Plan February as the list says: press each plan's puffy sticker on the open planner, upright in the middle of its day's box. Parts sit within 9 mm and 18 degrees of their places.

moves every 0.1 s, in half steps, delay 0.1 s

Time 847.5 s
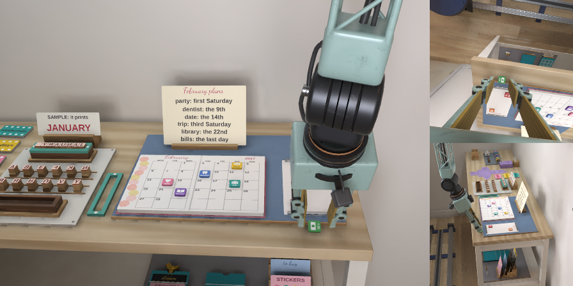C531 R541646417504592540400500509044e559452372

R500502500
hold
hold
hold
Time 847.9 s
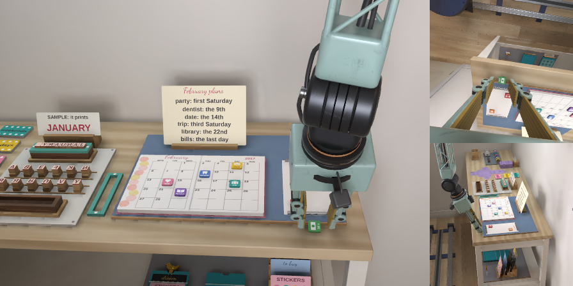C531 R541646417504592540400500509044e559453372

R499514506
R498526510500502500500
R498526510
R500512504
hold
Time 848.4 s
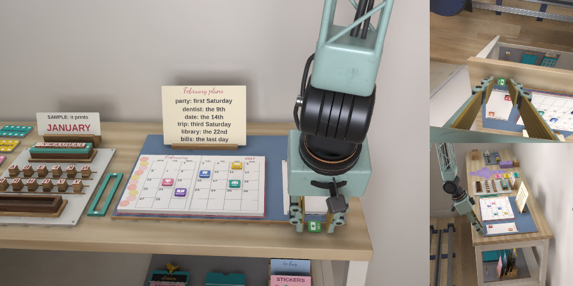C531 R540650419504592540401500510044e556456374

hold
R501502503500500500490
R499502502500500500490
R499502502500500500490
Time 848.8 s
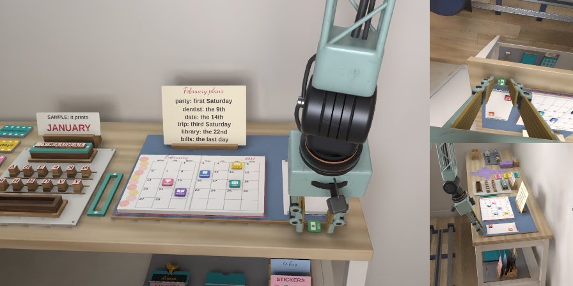C531 R540650419504592540400500510044e556456374

R499502502500500500490
R502502501502500501490
R502502501502500501488
hold
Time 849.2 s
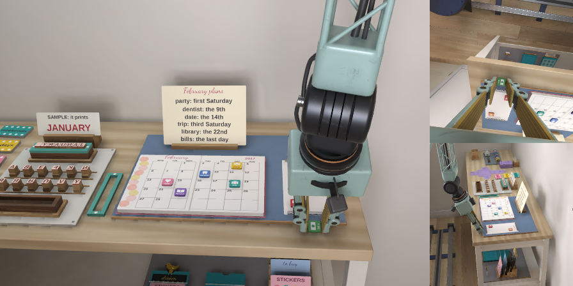C531 R541650419504591540400500510024e556456374

R500502500500500500493
hold
hold
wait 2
R498488495
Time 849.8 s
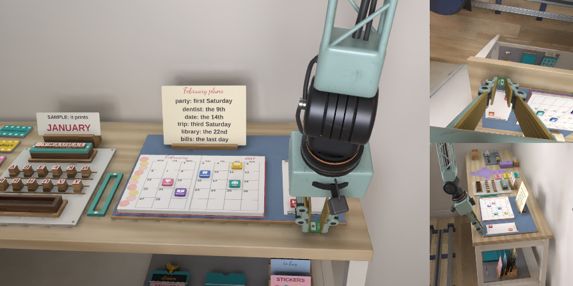C531 R541650419503591540400499510023e556456374

R495474491498502499500
R477460498496514505500
R454458509493526510500
R440464516491532514500
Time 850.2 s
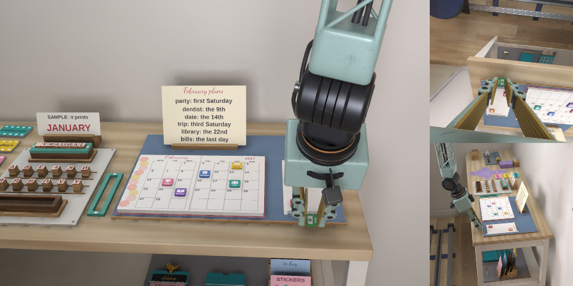C531 R537644418504592539401497516023e559452372

R434480518491536515500
R429492520491538515500
R428498522491538515500
R426496521491540515500
